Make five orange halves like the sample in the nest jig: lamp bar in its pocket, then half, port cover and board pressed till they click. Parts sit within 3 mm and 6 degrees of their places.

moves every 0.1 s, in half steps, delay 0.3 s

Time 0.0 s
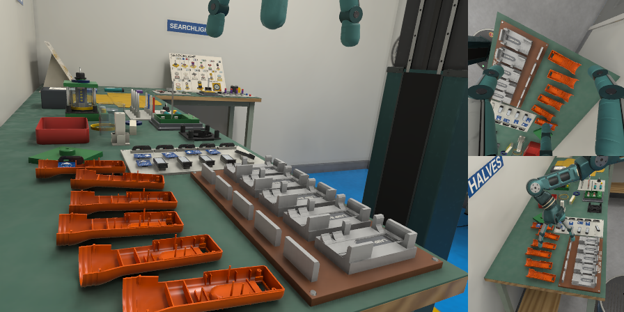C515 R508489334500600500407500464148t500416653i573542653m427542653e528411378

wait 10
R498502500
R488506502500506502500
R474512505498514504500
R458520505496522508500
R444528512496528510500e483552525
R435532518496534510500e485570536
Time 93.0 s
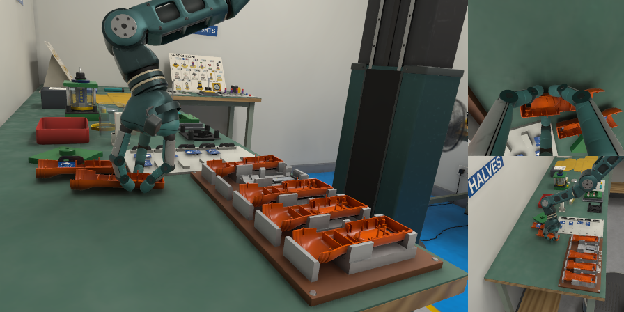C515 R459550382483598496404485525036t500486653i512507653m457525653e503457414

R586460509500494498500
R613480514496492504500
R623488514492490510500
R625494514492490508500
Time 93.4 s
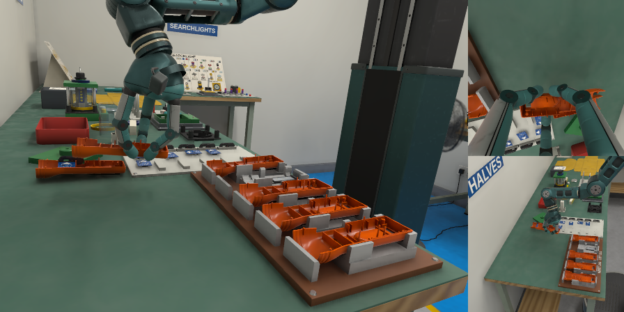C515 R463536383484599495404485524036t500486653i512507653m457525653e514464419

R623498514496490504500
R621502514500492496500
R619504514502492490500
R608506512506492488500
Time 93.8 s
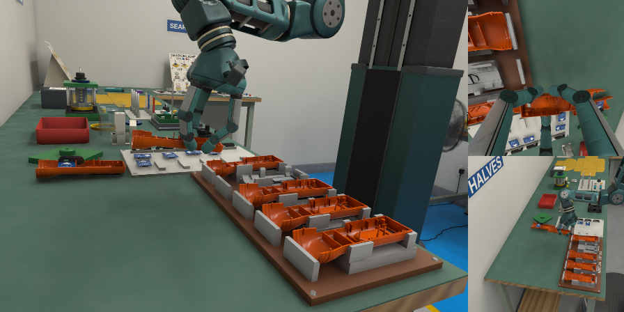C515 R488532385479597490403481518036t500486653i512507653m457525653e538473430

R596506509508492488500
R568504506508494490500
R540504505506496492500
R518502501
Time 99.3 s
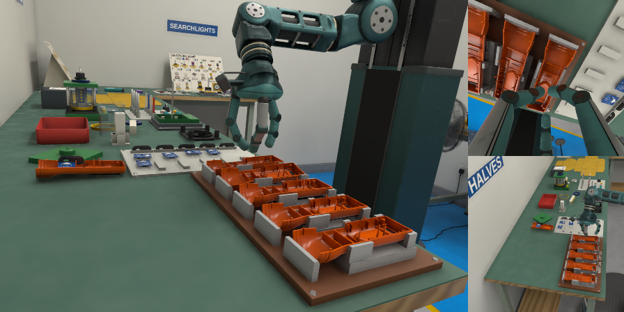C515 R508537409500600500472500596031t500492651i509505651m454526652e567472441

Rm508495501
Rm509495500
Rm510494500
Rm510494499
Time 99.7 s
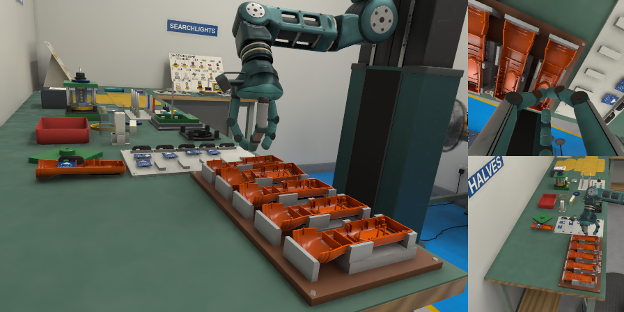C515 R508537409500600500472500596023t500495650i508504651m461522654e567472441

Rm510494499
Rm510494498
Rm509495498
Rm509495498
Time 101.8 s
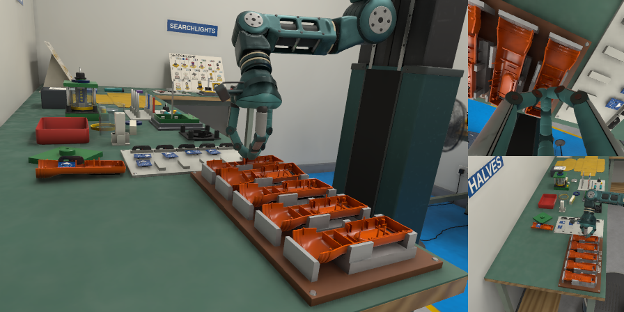C515 R508541409500600500472500596000t500494651i508504651m492504650e566472440

R500508500
R500512500
R500516500
R500518500
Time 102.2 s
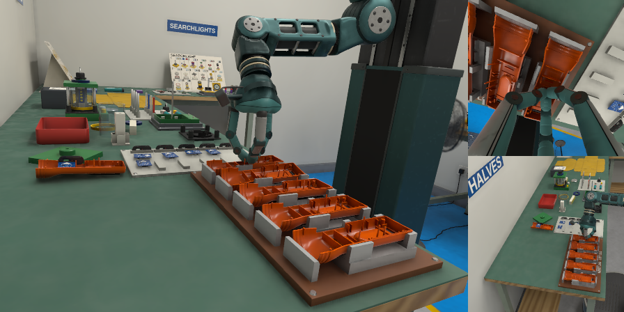C515 R508544409500600500472500596000t500494651i508504651m492504650e566472440

R500522502
R500526502
R500530502t500504499
Rt500504499
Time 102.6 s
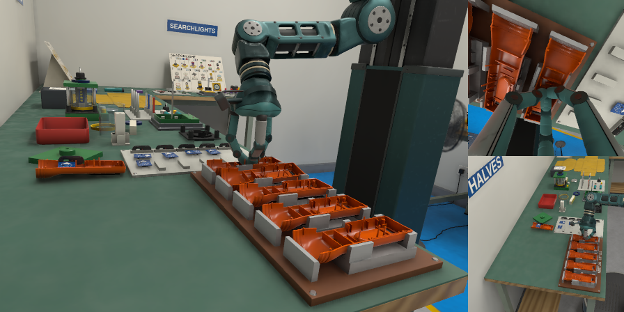C515 R508545409500600500472500596000t500495650i507504650m492504650e566472440

hold
R500520502
R500508502
R500482502t500502499
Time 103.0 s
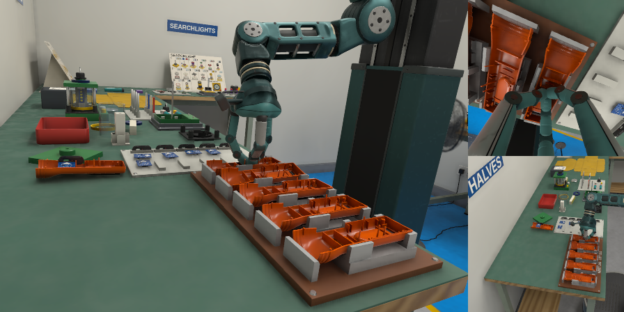C515 R508546409500600499472501596000t500495650i507504650m493504650e565472440

R502454498m507496497
R513440472
R530448443
R538472429
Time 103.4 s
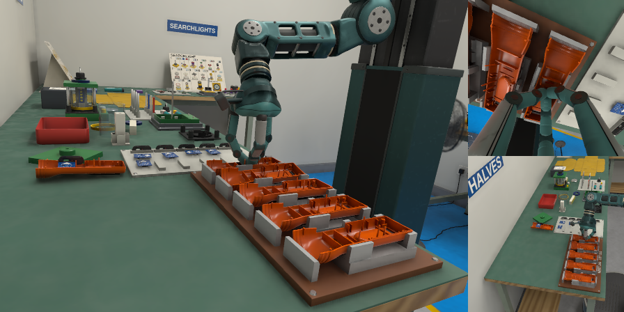C515 R508544409500600500471500596000t500494651i507504651m493504650e566473440

R534496431
R522512451
R509520476
R502514492
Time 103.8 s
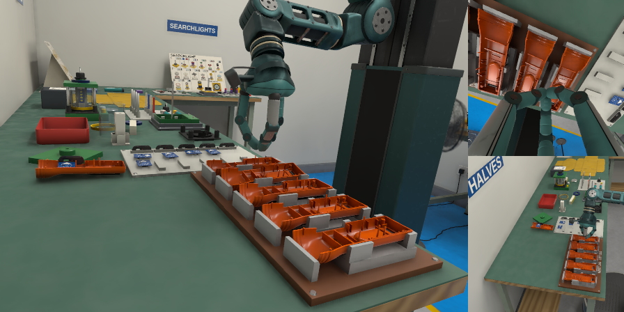C515 R512535401500600500471500596000t500493651i507504651m493504651e567472445

hold
hold
R502518500
R500536500
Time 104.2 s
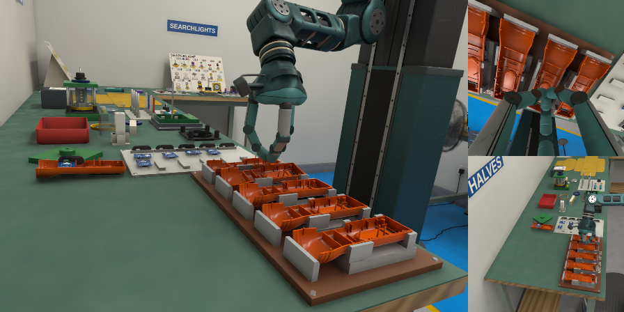C515 R516537392500600501472500596000t500493651i507504651m493504651e564472447

R500536500
R500528500
R500522500t500504498m507496495
R500524504m504498497
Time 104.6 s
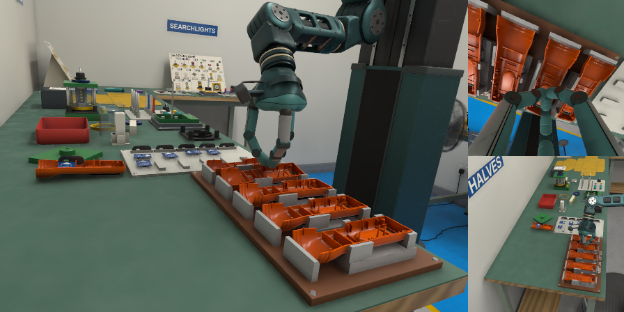C515 R517540392500600500472500596000t500493651i507504651m493504651e564472447

R498524506i493496496
R498528508i495497498
R500532508
R500536508
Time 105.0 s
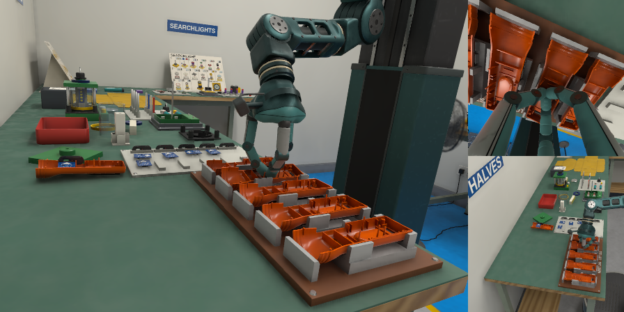C515 R516545391500600500472500596000t500493651i507504650m494504650e563472447

Rm505497499
Rm503498500
R498524508i497498500
R500512508
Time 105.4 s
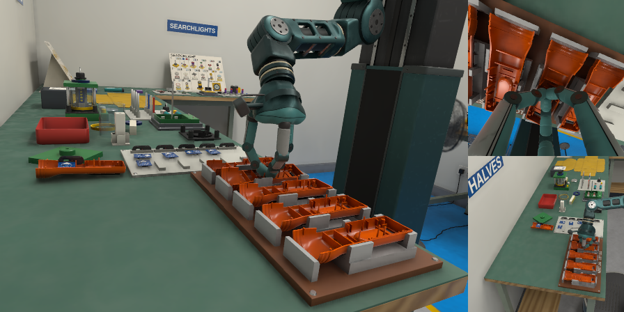C515 R516545391499600499472501596000t500494650i506504649m493504649e563472446

R498484508
R502456504502500500500
R513442474500516500500
R534452443500532500500
R542476429500538500500
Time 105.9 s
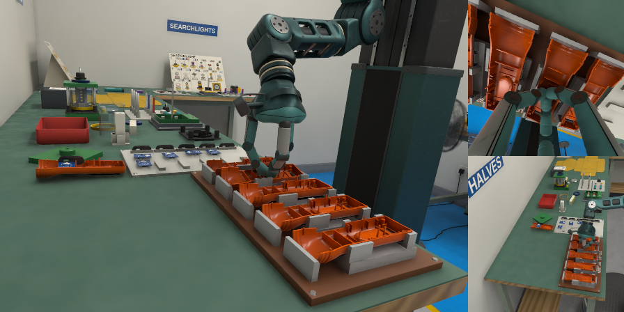C515 R517544392500600500472500596000t500493651i507504650m493504650e564472447

R538498431498536500500
R524512451498524500500
R513518476498512500500
hold
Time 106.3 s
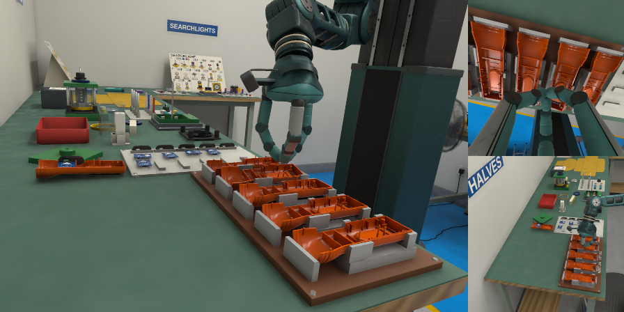C515 R521535384500600501487499599000t500493651i507504651m492504650e561472451

R502504502
hold
hold
R500518498
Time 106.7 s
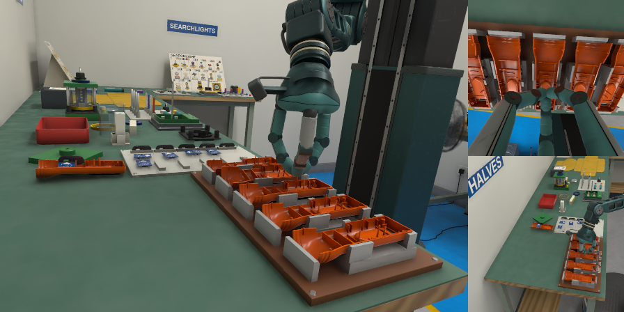C515 R525537375499600500502500600000t500493651i507504651m492504650e557473451

R500536500
R500536500
R500526500
R500522500
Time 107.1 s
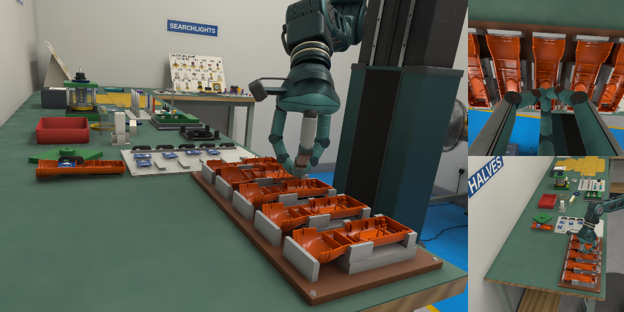C515 R526538376500600500502500600000t500493651i507504651m492504650e557472451

R500520500
R500518500
R500524502
R500528502
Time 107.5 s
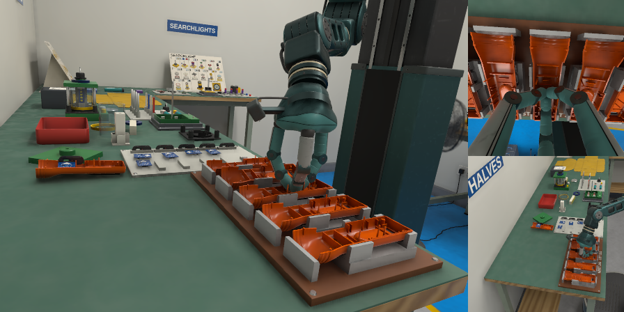C515 R526545376500600500502500600000t500493651i507504651m492504650e557473450

R500530504
R500530504
R500528504504500498500
R500520504t500502500
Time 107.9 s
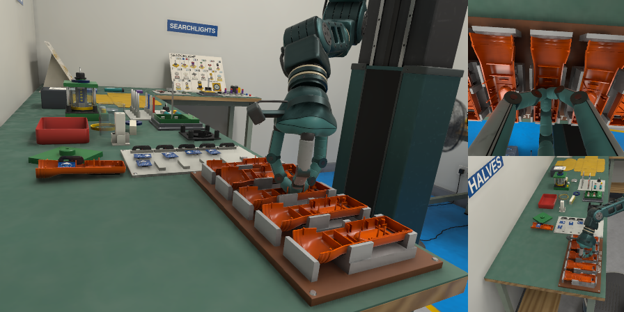C515 R525546375499600499502501600000t500494650i507504650m493504650e556473449

R500506504
R500478504
R504452498
R515440469
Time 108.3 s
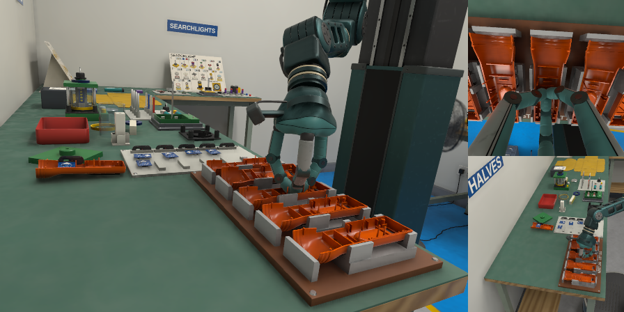C515 R525546375500600499502501600000t500494650i507504650m493504650e556473449

R530450441
R536474427
R532498431
R520514453
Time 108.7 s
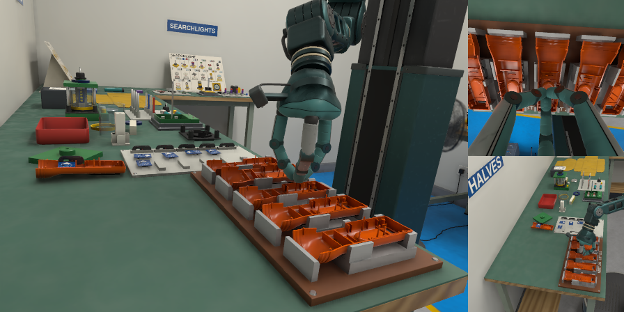C515 R527538373500600500502500600000t500493651i507504651m492504651e556473450

R511518478
R504512496
hold
hold
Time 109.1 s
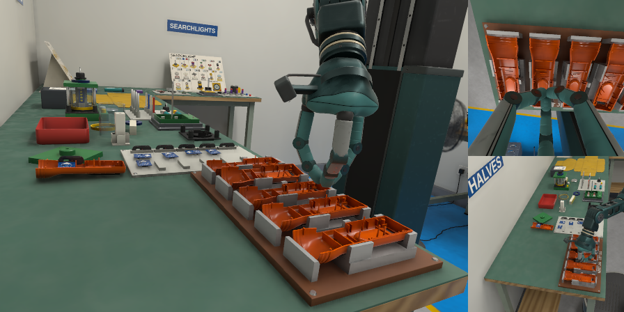C515 R533536359500600501502499600000t500493651i507504651m492504651e551474441

hold
hold
hold
R500518500
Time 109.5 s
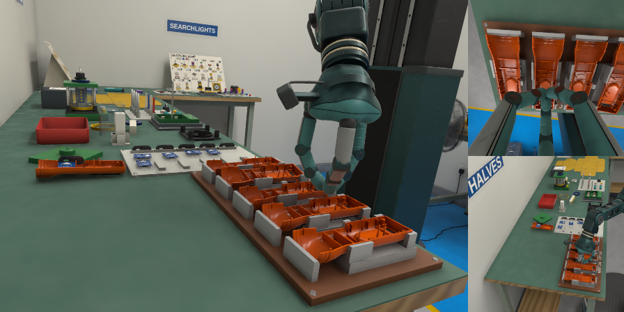C515 R534537359500600500502500600000t500493651i507504651m492504651e550474440

R500534500
R500536500
R500528500
R500522500
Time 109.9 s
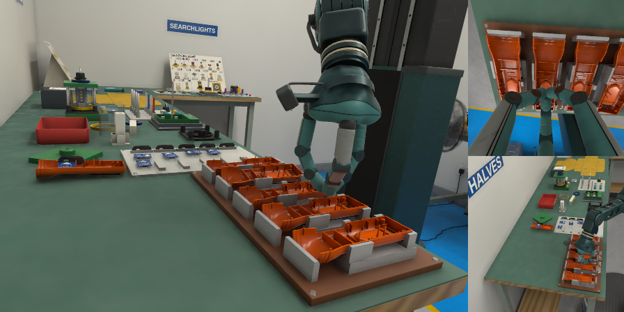C515 R533537359500600500502500600000t500493651i507504651m492504651e550474440

R500520500
R500518500
R500524504
R500530504
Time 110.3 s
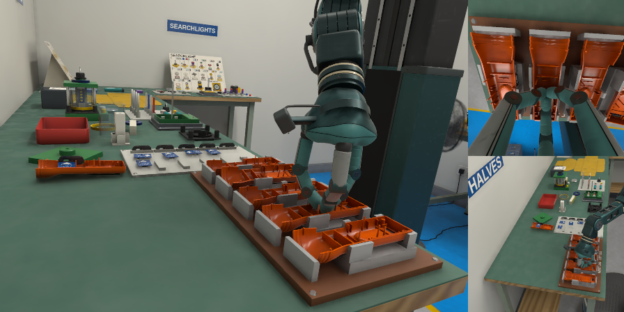C515 R534545359500600500502500600000t500493651i507504651m492504651e550474439

R500532504
hold
R500530504t500501500
R500520504i498499499m502499499
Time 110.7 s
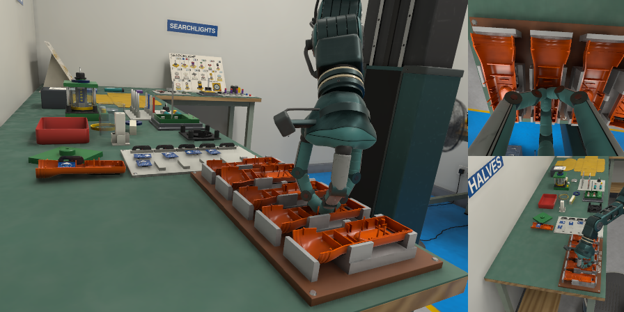C515 R533546358500600499502501600000t500494650i507504650m492504650e550474438

R500506504
R500480504
R504452498m503498499
R515438469500492500500i497498499
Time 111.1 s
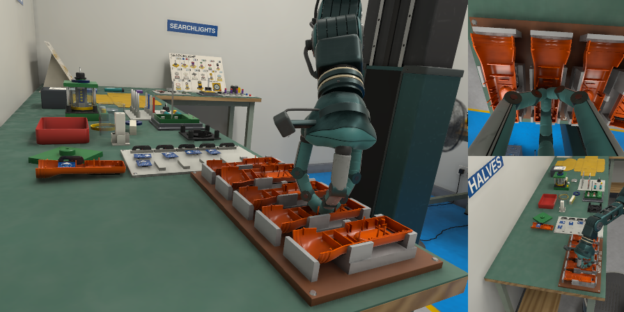C515 R533546358500600499502501600000t500494650i507504650m492504650e550474438

R528448443500484500500
R534474429500480500500
R532500429500482500500
R520514451500488500500
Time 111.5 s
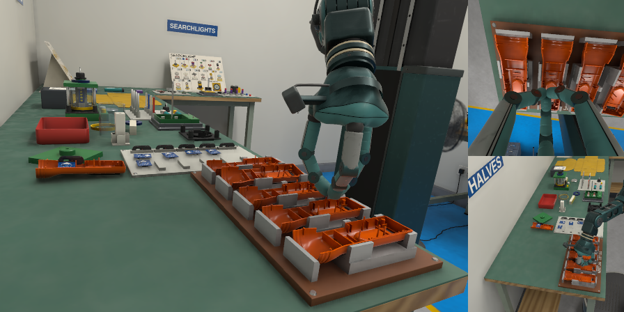C515 R535538356500600500500500600000t500493651i508505650m492505650e550474438

R509518478
R504512496500498498500
hold
hold
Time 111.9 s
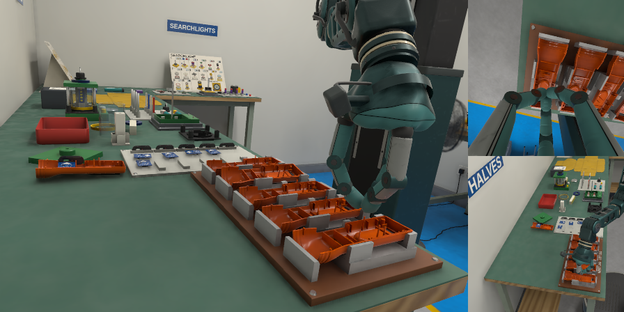C515 R541536342499600500487500599000t500493651i508504651m492505651e548473425

hold
hold
hold
R500518500
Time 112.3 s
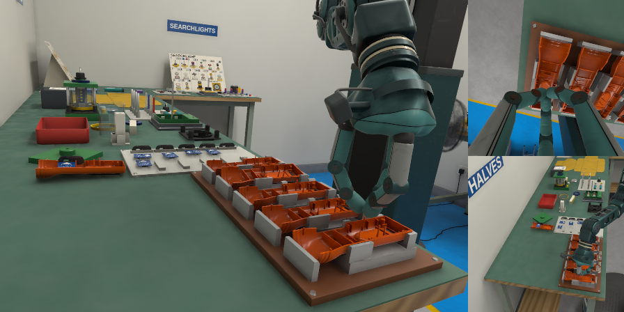C515 R541537342500600500487500599000t500493651i508504651m492505651e548473424

R500534500
R498534500
R498526500
R500522500
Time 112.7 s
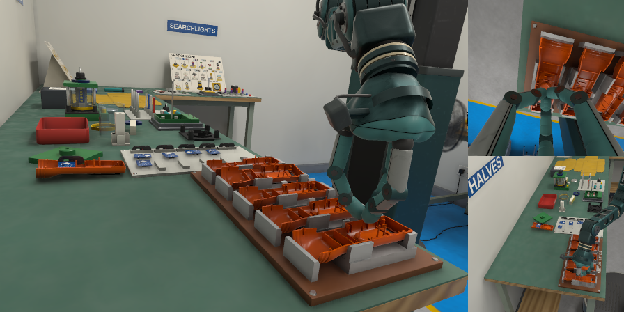C515 R541540342500600500487500599000t500493651i508504651m492505651e548473424

R500520500
R500518500
R500524504
R500530504
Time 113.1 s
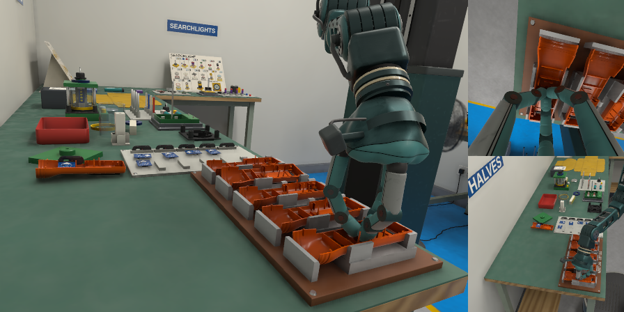C515 R541545341500600500487500599000t500494650i508504651m492505651e547473423

R500534502
Ri498499499
R500530504m502499500
R500520504
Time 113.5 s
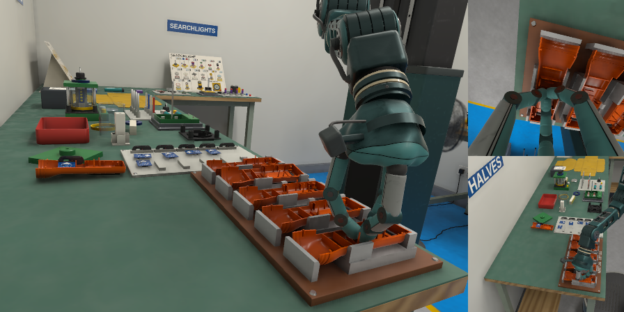C515 R541546341500600498487502599000t500494650i507504650m492504650e547473422

R500506506
R500484504
R500462504
R500454502
R500464504
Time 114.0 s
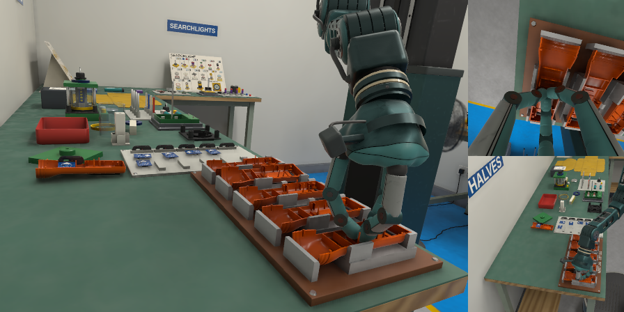C515 R541546341500600499487501599000t500494650i508505650m492505650e547473422

R500480502
hold
hold
hold
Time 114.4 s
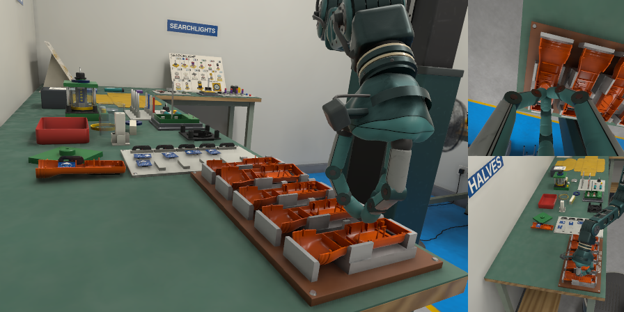C515 R541539342500600500487500599000t500493651i508505650m492505651e548473424

hold
R493500522500498502500t500479499i505503486m495503486
R484500551500496502500t500473492
R471500583502494502500t500478486
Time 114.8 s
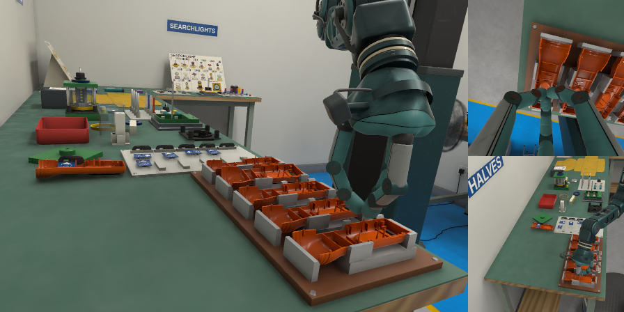C515 R541537342500600500487500599000t500493651i508505650m492505651e548473424

R459500605504494504500
R456502615504492504500t500503493
R458502619504490504500t500505498
R458502619506492504500t500508499
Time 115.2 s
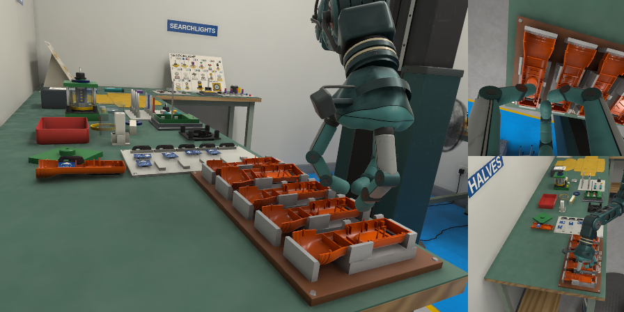C515 R539537349499600500485500599018t500473646i511506638m490506638e549474433

R456502617510492502500t500506500
R454502618514490496500t500506500
R454502618518490487500t500506500
R454502616514492486500t500506500
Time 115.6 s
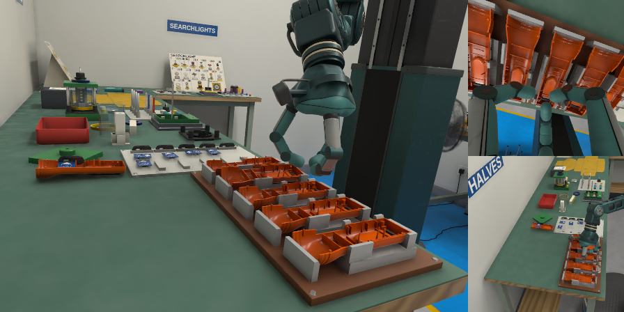C515 R528537377497600503478496598021t500474637i513508636m487507637e557473451

R454500614506492490500t500501500
R456502615500492498500t500502499i497498498m503498498
R458502617496492506500t500502500i500500501m500500499
R458502619499492516500t500502499i498499499m502499498
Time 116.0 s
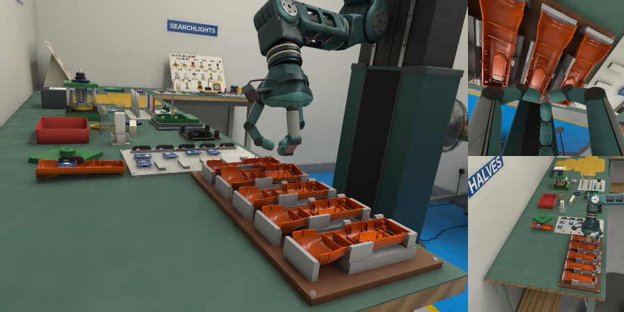C515 R520537399502599511472490595016t500481636i513508636m487508637e567471448

R456502621505490524500t500502501i501501501m499501501
R456500621509490522500
R454500622510492514500
R454498622514492512500
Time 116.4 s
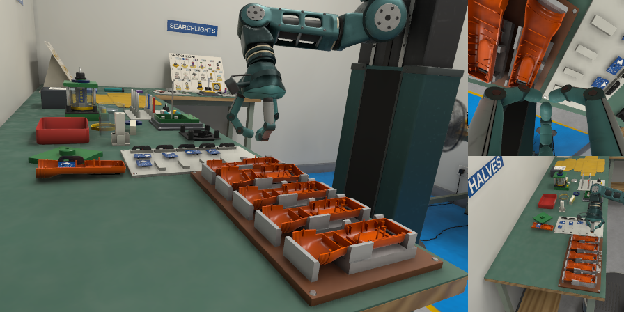C515 R510538427498600508466492594012t500484636i512507636m488507635e571471436

R454498622518492513500
R465510595512494508500
R478526561504496498500
R487532530500498492500
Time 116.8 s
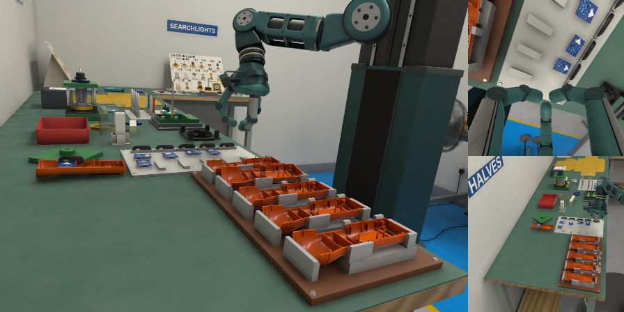C515 R501537452485598512462483591013t500485637i513507636m487507637e561473430

R492528512498500490500
R496516504498500492500
hold
hold
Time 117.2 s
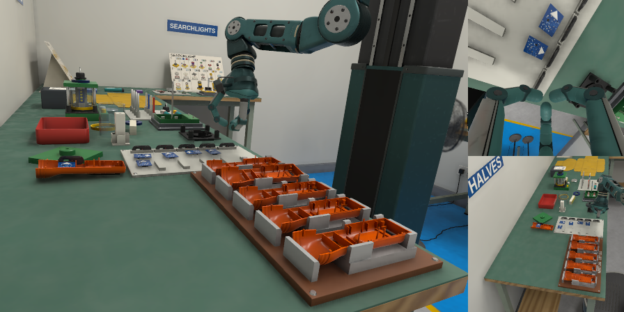C515 R496542466483597515459479589013t500485637i513507636m487507637e551474435

hold
hold
R498522496494500492500
R494544492487500484500
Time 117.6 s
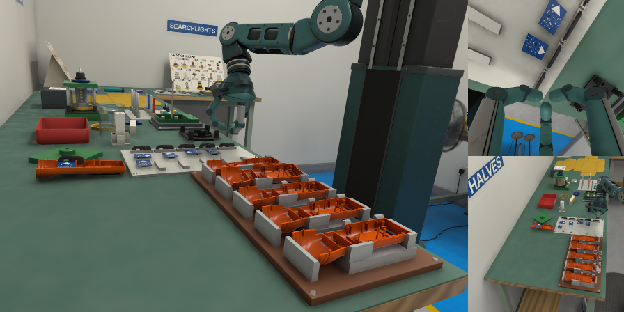C515 R495544467486598514458482589013t500485637i513507636m487507637e549474437

R494544494489500484500
R496534498494502488500
R498522498
R500514498498500500500
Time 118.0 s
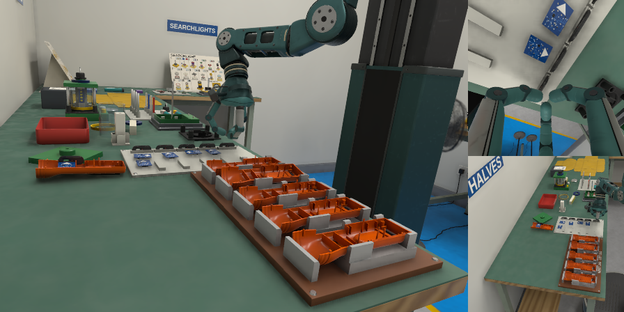C515 R495547466490599511458486589013t500485637i513507636m487507637e545474440

hold
hold
hold
Rt500503500i498499500m502499500
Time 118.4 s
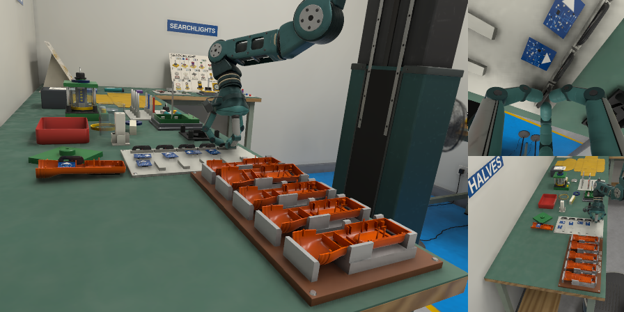C515 R494554465497600507458493590013t500485637i513507636m487507637e541473442

Rt500502499i499499499m501499499
Rt500503497i496498497m504498497
R500500502t500505496i494496495m507496495
Rt500506496i493496495m507496495
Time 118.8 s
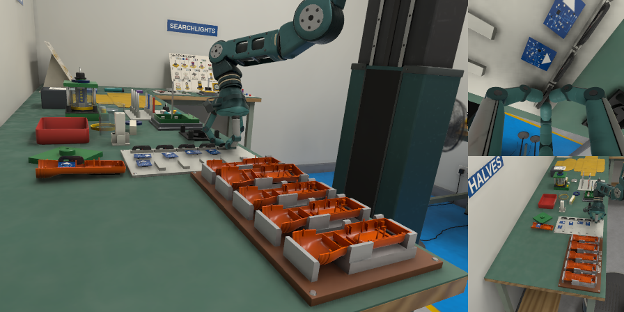C515 R494554465497600506457493590012t500486637i512507636m488507636e541473443

Rt500506496
R498498502t500507496m505497497
R500482502504500508500i496498498
R500460502511500516500m504498498
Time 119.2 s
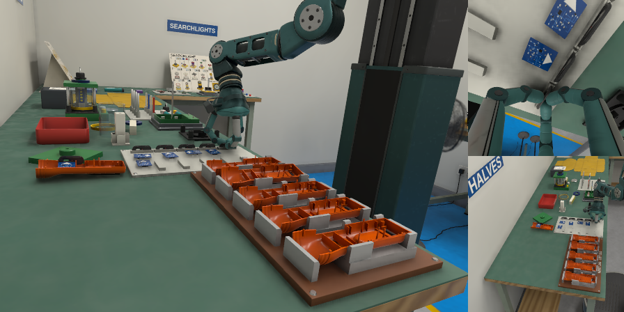C515 R495554465497600506457493590004t500487636i508504633m492504633e541473443

R504438498515500520500t500507496i495497498m505497497
R506424490515500522500
R507434454507500516500
R507456416498500504500
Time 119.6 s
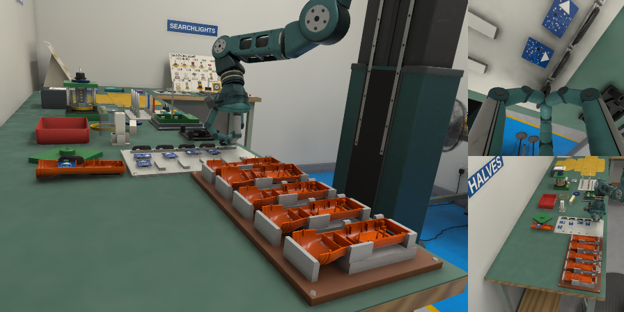C515 R494550466491599510458487590002t500488636i507504633m493504633e545474440

R506482388490498488500
R506502378485498478500
R508512372485500478500
R510510372489500482500
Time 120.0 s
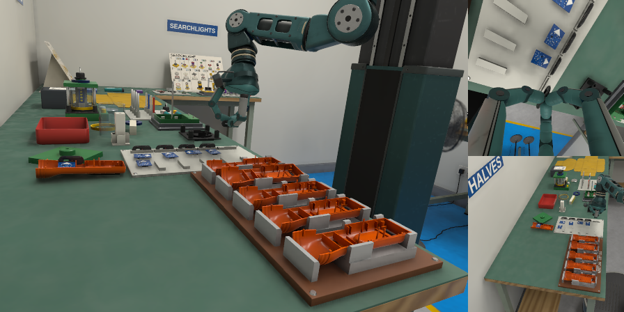C515 R495537459481597516460478589001t500488636i507504633m493504634e557474432

R510506378
R510504390498500496500
R507506422498500498500
R503510454
